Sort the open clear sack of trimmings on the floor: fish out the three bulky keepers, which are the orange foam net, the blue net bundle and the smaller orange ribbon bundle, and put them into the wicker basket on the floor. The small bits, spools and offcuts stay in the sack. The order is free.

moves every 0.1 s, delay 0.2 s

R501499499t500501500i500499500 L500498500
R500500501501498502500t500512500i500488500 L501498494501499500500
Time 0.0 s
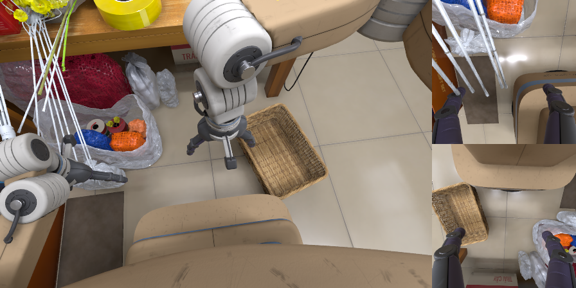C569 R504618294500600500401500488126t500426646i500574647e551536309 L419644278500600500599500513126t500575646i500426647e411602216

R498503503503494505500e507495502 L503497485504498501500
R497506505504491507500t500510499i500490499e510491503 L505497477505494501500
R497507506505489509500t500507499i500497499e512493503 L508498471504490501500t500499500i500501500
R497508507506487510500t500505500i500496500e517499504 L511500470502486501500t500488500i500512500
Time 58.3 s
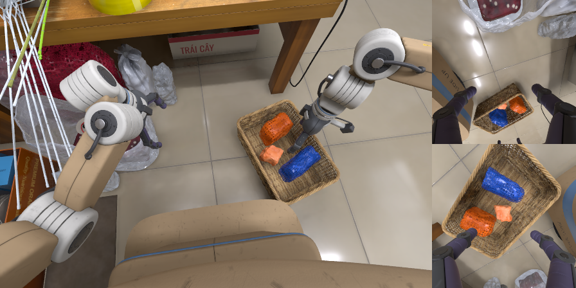C569 R560647311493600499452496413090t500446646i500553647e609560289 L461632313524596518507480598094t500555646i500445647e432597248

hold
hold
R500498500
hold
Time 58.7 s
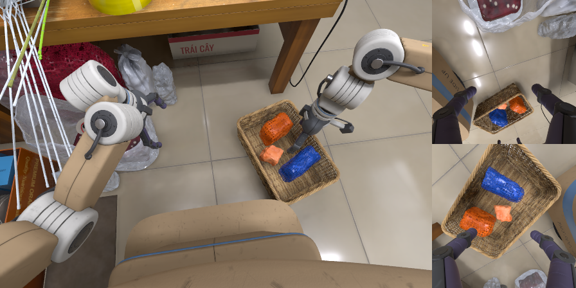C569 R560647311493600499452496413090t500446646i500553647e609560289 L461632313524596518507480598094t500555646i500445647e432597248

hold
hold
hold
hold
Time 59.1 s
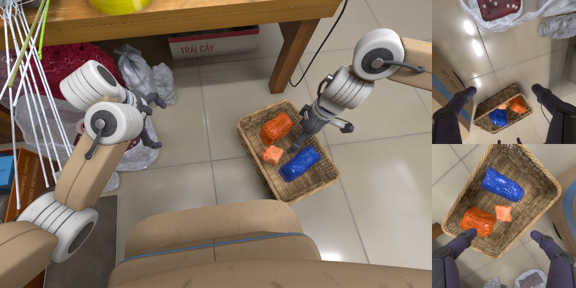C569 R560647311493600499452496413090t500446646i500553647e609560289 L461632313524596518507480598094t500555646i500445647e432597248

done
